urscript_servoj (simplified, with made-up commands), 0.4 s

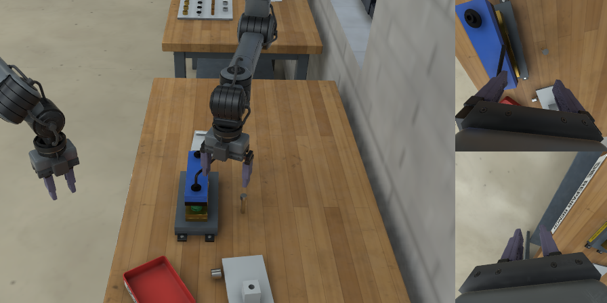R joints 29 49 -62 95 -68 -37 92, 360 -280 143, 0 0 -100, -45 89 0, 36. L joints -5 2 -21 99 0 -93 -10, 380 116 164, 1 0 -100, 51 86 0, 94. Torso joints 729. Base. Camera 1294 -39 963, -78 13 -62, 15 99 2
right: servoj([0.5138, 0.8544, -1.0874, 1.6665, -1.1872, -0.6490, 1.6142])
right: rq_move(158)
left: servoj([-0.0852, 0.0313, -0.3645, 1.7213, -0.0012, -1.6228, -0.1705])
left: rq_move(0)
set_torso([0.729])
set_base([0.000, 0.000, 0.0000])

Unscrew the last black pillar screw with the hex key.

left: servoj([0.0205, -0.0191, -0.4963, 1.5965, -0.0577, -1.6253, -0.1953])
set_base([0.000, 0.000, -0.0001])
